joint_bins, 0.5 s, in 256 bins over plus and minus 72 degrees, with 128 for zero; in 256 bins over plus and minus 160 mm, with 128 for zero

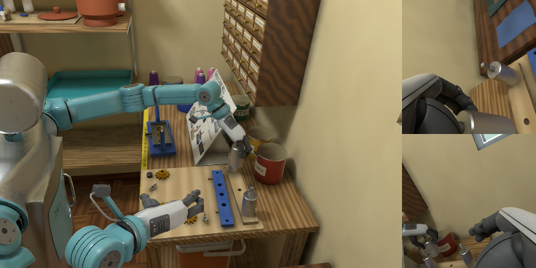R joints 43 35 17 138 75 -90 81, 444 -198 1148, 17 90 -40, 98 -18 2, 96, tips 15 -12 123, 21 106 124, 4 106 125. L joints 102 19 -75 55 85 -62 -34, 713 107 1024, 30 15 -94, -45 89 0, 38, tips 16 -19 124, 24 -73 125, 6 -73 125. Torso joints 238. Base. Camera 393 -677 1616, 20 82 -54, 98 -22 3

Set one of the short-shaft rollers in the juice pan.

127 128 128 128 128 128 128 255 128 128 128 128 128 128 128 128 128 133 164 129 167 131 121 140 61 127 130 129 129 127 129 128 127 128 129 128 128 128
